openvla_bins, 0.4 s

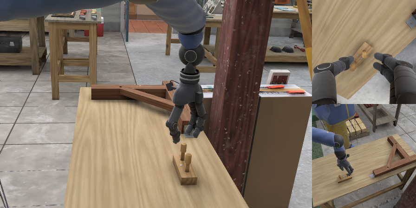R 92 95 1175, -5 93 37, 71 -23 67, 54, tips 0 -39 176, 15 37 178, -15 38 177. Base. Camera 644, 6 -93 -37

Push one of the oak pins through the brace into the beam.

125 153 137 127 127 130 50 128 135 128 128 121 128 128 121 128 128 128 128
